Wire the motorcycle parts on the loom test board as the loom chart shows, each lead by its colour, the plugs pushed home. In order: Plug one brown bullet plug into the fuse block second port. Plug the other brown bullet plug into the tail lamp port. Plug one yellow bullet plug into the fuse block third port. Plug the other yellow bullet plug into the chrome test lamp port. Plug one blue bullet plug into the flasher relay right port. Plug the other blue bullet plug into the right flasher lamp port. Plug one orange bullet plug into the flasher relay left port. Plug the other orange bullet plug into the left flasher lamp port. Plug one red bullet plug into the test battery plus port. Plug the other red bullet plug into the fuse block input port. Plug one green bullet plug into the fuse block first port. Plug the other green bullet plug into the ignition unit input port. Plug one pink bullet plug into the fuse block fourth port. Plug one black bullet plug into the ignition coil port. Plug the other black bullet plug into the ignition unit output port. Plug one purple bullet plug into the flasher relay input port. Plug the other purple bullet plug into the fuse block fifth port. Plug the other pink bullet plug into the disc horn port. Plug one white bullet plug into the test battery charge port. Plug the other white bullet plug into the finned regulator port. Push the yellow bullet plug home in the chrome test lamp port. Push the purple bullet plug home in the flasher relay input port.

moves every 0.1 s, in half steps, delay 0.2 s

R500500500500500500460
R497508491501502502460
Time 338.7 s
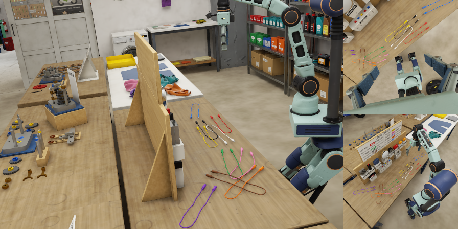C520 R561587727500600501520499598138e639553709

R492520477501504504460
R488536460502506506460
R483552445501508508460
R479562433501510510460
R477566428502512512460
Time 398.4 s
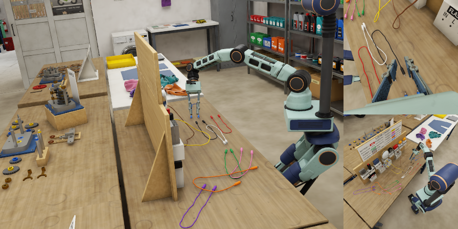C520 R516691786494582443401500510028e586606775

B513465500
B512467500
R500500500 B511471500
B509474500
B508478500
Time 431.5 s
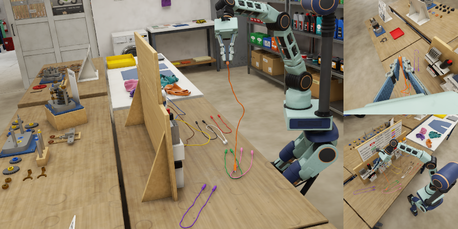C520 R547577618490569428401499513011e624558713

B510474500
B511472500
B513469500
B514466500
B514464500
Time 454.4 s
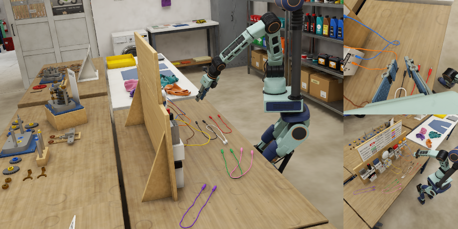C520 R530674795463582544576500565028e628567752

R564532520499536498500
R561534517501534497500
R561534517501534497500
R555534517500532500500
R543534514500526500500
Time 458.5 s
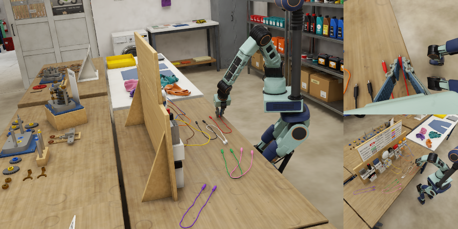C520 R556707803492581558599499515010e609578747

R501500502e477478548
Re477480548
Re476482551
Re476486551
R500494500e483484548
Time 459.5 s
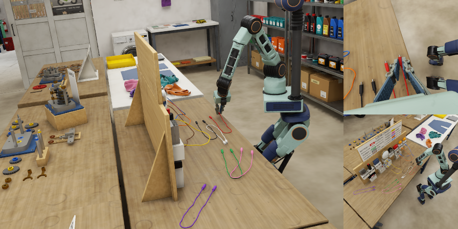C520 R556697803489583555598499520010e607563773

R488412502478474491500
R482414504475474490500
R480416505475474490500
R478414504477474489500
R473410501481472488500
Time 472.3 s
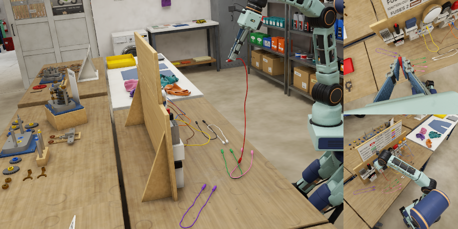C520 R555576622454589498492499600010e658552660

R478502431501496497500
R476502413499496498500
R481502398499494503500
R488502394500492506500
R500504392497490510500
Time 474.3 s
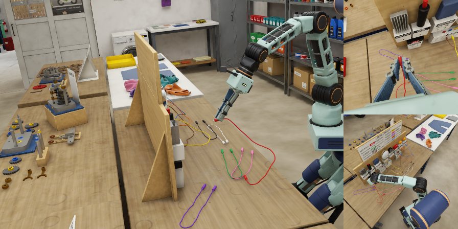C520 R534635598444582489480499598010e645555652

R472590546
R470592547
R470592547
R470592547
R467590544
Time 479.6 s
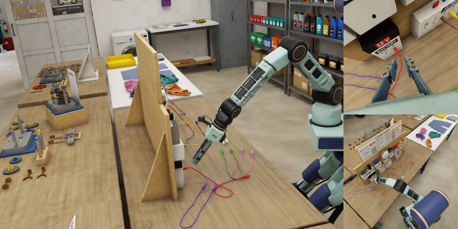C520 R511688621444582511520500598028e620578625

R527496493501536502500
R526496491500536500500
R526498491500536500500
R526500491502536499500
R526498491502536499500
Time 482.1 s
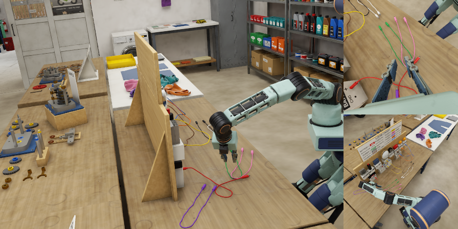C520 R546686611521582554593500464028e612610605

R525502498499536498500
R524504496500536500500
R524506496500536500500
R524506496500536500500
R520506497500532500500
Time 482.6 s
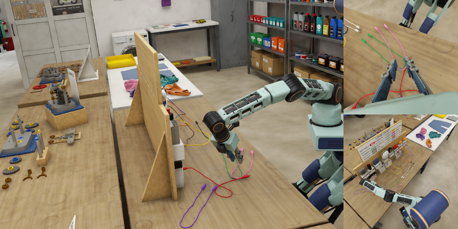C520 R553687610538582544575501434028e608611608

R518508498499526498500
R514516497499518498500
R508520499500510500500
R504514499
R500504500
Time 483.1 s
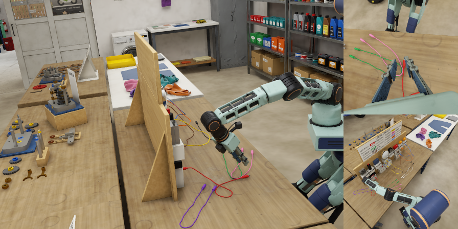C520 R558691610547582533557500418028e607611609

hold
hold
R500520500500502500500
R502538499
R503548501500504500500
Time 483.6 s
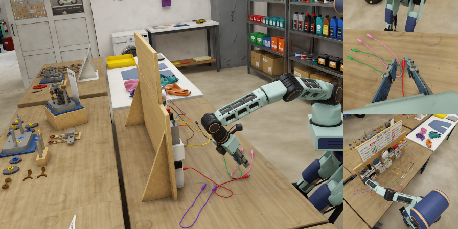C520 R558693610547582532556500417028e607612609

R503548501
R500542500
R500534500
R500522500
R500514500
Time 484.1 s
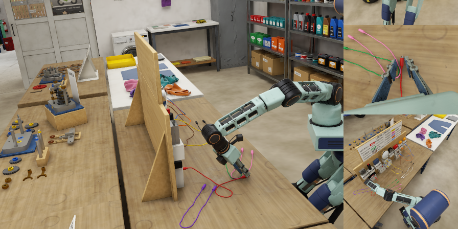C520 R559705610548582532555500416028e605618608

hold
hold
R500506500498500501472
hold
hold
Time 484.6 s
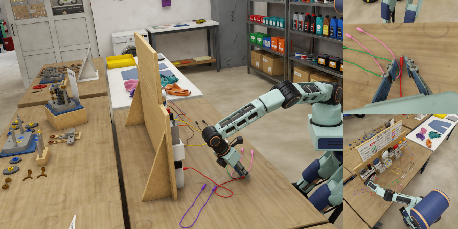C520 R559706610548582532554501416027e605618608

R501506496499500498500
hold
hold
hold
hold
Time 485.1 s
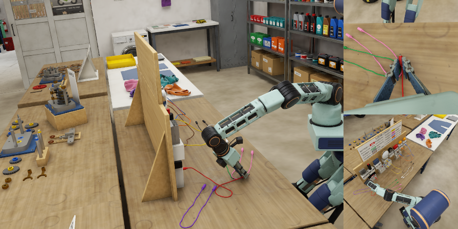C520 R558706610548582532554501416011e605619608

R501504497498500501517
hold
hold
hold
hold
hold
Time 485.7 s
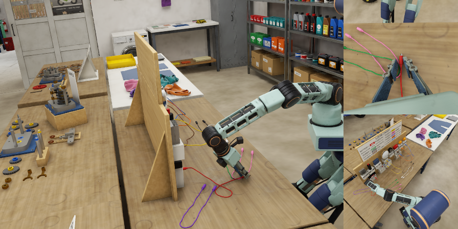C520 R559706610548582532554501416027e605618608

R500494500
R500476500
R500454500
R500440500
R500444500
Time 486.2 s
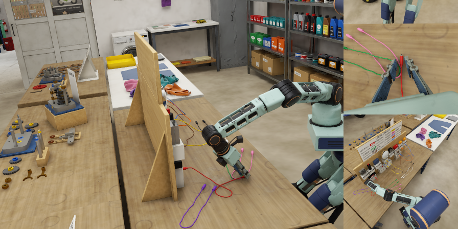C520 R559703610548582531554500416028e606615608

R500460500
R500478500
hold
hold
hold
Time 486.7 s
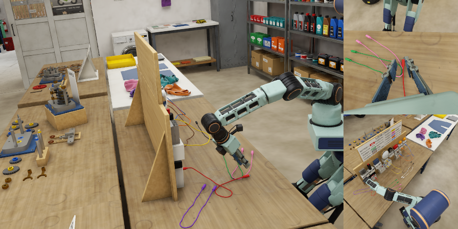C520 R559692610548582531554500416028e607610609

R502518499
R503536501e499520490
R503548501
R503550501
R503542501
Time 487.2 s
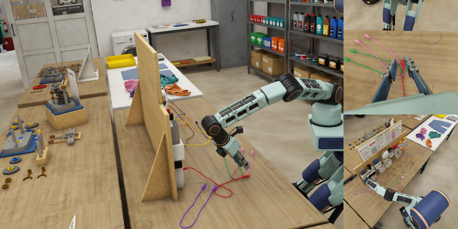C520 R559697610548582531554500416028e607614608

R501534502
R500522500
R500514500
hold
hold
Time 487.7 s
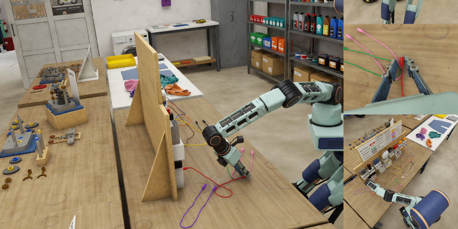C520 R559706610548582531554500416028e606618607

R499506498500498500472
hold
hold
hold
hold
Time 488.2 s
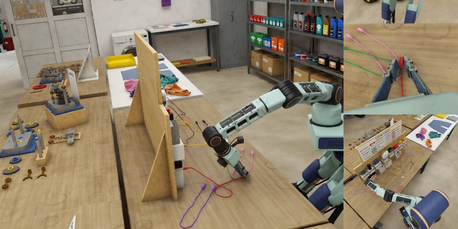C520 R559706611548582532555501416014e606618607

hold
hold
hold
R503484497497498499500
R503464497497494499500
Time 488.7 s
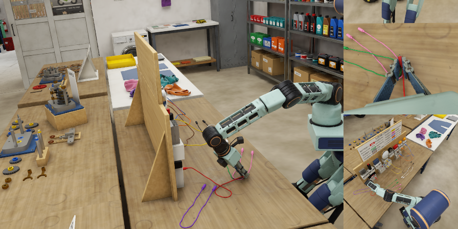C520 R559706611548582532555501416011e606618607

R500454500500484500500
R498454501500472500500
R495460504500466500500
R493464509502464499500
R490470514502464499500
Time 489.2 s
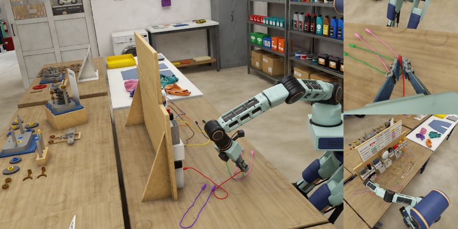C520 R559697610543582538567500426011e611611605

R487472517500464500500
R484474521500464500500
R484478521500464500500
R483482523501464502500
R481482526501464502500
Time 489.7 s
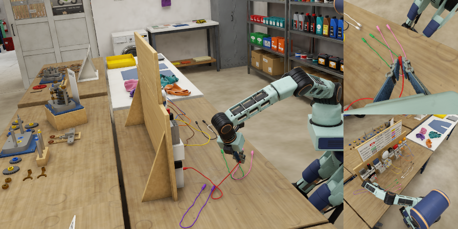C520 R556689615527582550588499453011e617603603

R481484526502464499500
R480486526502464499500
R480488526501464502500
R481490526501464502500
R480490528500464500500
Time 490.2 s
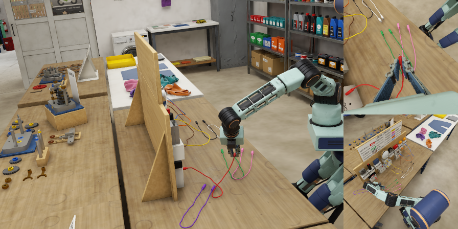C520 R550684622509582557599499486011e624594604

R478490529500464500500
R480492528500464500500
R480492528500464500500
R479492531501464502500
R479494531501464502500
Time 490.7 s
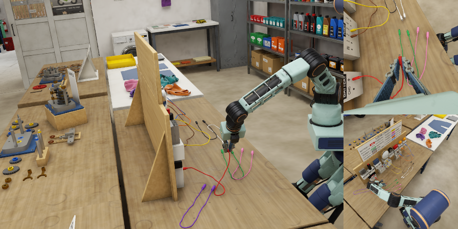C520 R545682630489582557598499521011e630585607

R479494531500462500500
R479494531500464500500
R479494531500464500500
R476496529500464500500
R476498529500464500500
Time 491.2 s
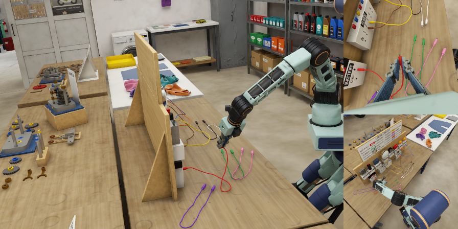C520 R539681638470582549585499553011e634576615

R476498529500464500500
R476498529500464500500
R475498530498466501500
R474500528498464501500
R472500529500464500500
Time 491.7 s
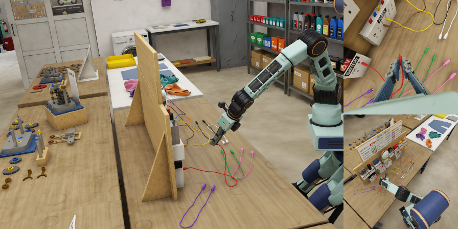C520 R532680646455582536562499579011e633569625

R471502527500464500500
R471504525500464500500
R471506525500464500500
R470508523500464500500
R467508522498462501500
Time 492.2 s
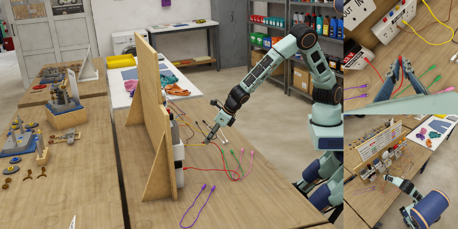C520 R524681654446582519532499595011e627565641

R467510520498462501500
R466514518500464500500
R465516514500464500500
R460522512497466499500
R450530509498470501500
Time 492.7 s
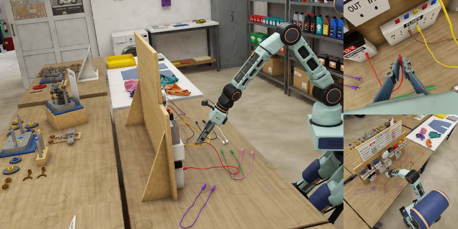C520 R515684659443582500497498600011e618567667

R444538503498482501500
R445544494
R459536491
R475526494
R489512498
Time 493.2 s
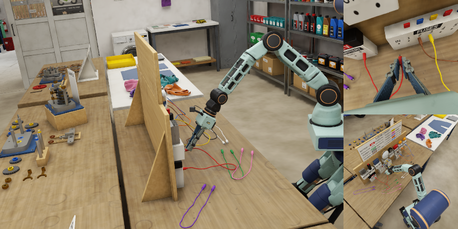C520 R501693659444582489479499598011e605580681

hold
R500500500
hold
R498502501
R490502501499500504500
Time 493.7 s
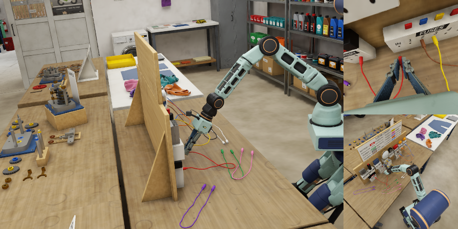C520 R499696659444582489480499598011e604582680

R482504504497500510500
R480504503498500511500
R478504504498500511500
R479502501500500511500
R479502501498500507500
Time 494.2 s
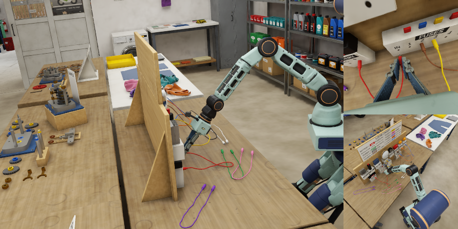C520 R494697659438577488480499598011e602584679

R482500498499500504500
R485500499
R480496497
R473496495
R466496493
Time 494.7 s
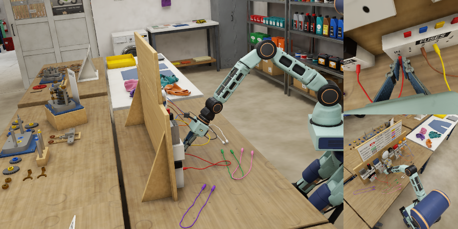C520 R491697660436576488480499598011e600586679

R461494491
hold
R466484493
hold
hold
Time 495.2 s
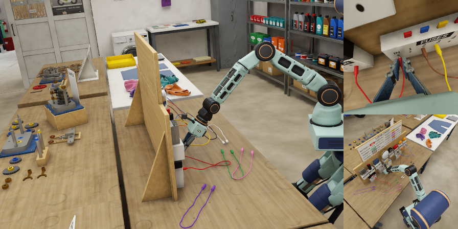C520 R490699659439578488480499598011e599588679

R481484494
R492486496
R507490495
R522500501
R532504499
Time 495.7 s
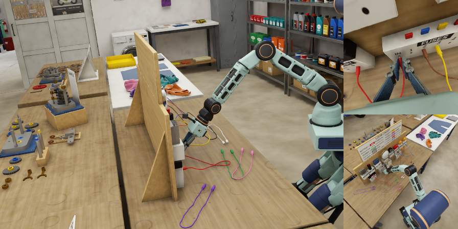C520 R490697659435575487480499598011e600586678

R532504499
R525504498
R516502498
R506502500
hold
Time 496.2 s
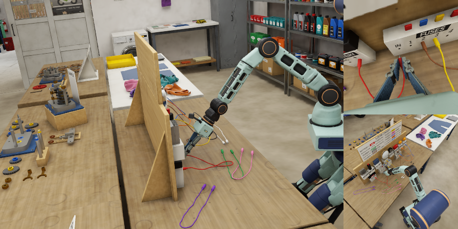C520 R497698659435575487480499598011e603582675

hold
hold
R498500501501500496500
R494498500502500493500
R492498501502500493500
R494498500502500493500
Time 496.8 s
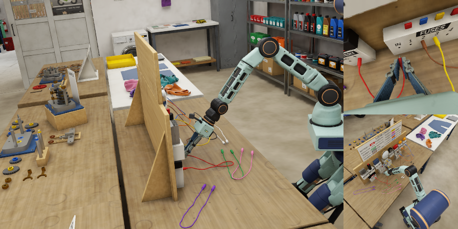C520 R497698659437576488480499598011e602583677

R492496501502500493500
R492496501500500494500
R492498501500500494500
R492498503501500491500
R490496501502500489500
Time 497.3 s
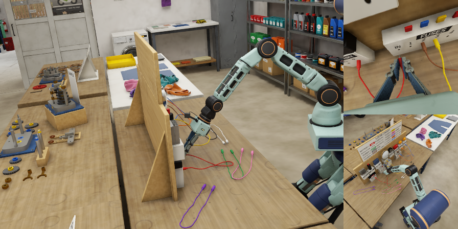C520 R495698659442581489480499598011e601585680

R485494501502500489500
R483496500502500489500
R481498500502500489500
R482500498
R483500495
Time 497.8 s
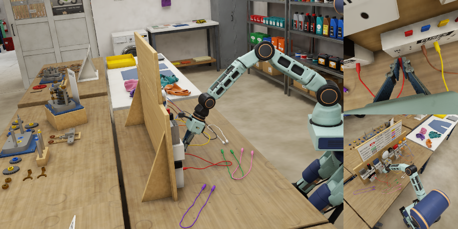C520 R491697659451587491480499598011e598590681

R484498497
R478498499
R476496498
R473496497
hold
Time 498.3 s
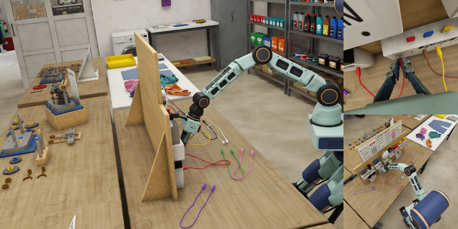C520 R488697658454588491480499598011e595593681

hold
R480496498
R478494497
hold
R476496498
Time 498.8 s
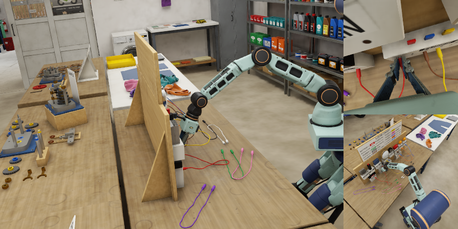C520 R487696658455589491480499598011e595594681

hold
hold
R489496500
R501498502
R503498503
hold
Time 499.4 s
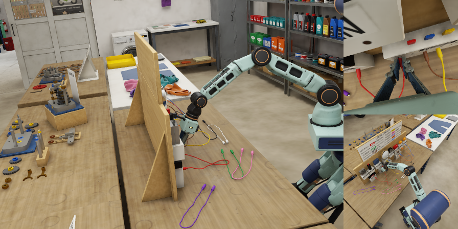C520 R487697658454588491480499598011e595593681

hold
R501496502500500500510
hold
hold
hold
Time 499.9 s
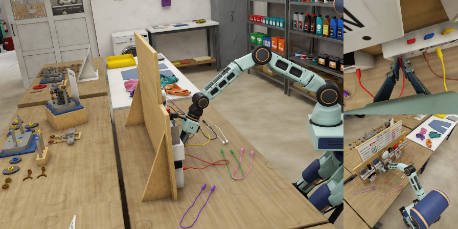C520 R487696659452587491480499598019e596592681

R502502499501500502500
R507500502497500516500
R512498504495500527500
R512498504497500520500
hold
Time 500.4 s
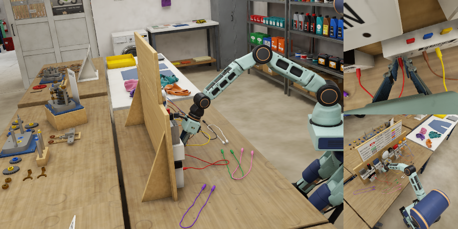C520 R488696659446583490480499598021e599588681

hold
hold
hold
R500500500500500500479
hold
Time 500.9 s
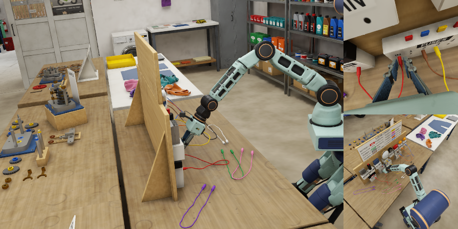C520 R489696659441580489480499598021e599587680

hold
hold
hold
hold
hold
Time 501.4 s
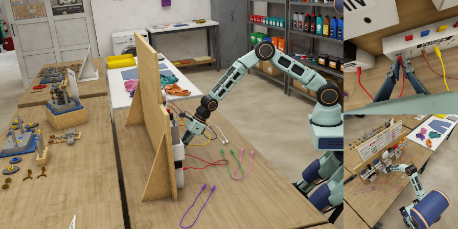C520 R489696659441580489480499598011e599587680

hold
R501500502500502500500
R499500503499504503500
R496500501
R494500502
R492498501
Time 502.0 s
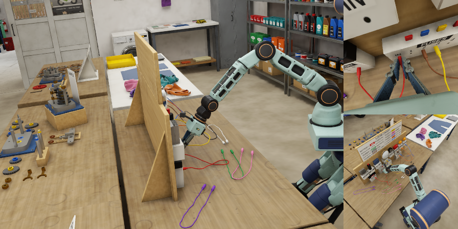C520 R489696659440579489481499598011e599587679

R490498501
R485498501
R481498500
R480498498
hold
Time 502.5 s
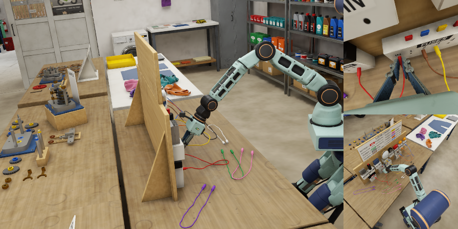C520 R489696659441580489481499598011e599588680

hold
R478498499
R476496498
hold
R476496498500500506500
hold
